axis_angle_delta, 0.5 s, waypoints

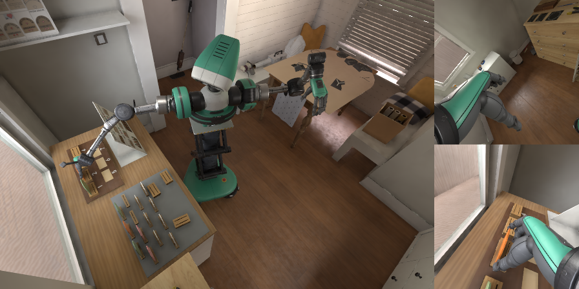R 105 -879 111, 14 -35 -93, -94 -34 -1, 61, tips 15 -5 125, 15 99 126, 6 43 74, -10 40 66, -21 39 59. L 343 392 591, 0 0 -100, -100 0 0, 96, tips 15 12 123, 21 -106 124, 4 -106 125, -13 -107 122, -28 -104 102. Base. Camera 955 -322 1268, -57 23 -79, 29 95 6

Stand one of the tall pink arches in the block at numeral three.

right position: 1.3 1.7 5.8; rotation: 0.08 0.04 -1.00 6.1; thumb: 0.0 0.0 0.0; index: 0.0 -0.1 0.0; middle: 0.0 0.0 0.0; ring: 0.0 0.0 0.0; little: 0.0 0.0 0.0
left position: 0.0 0.0 0.0
base: 0.0 0.0 0.0
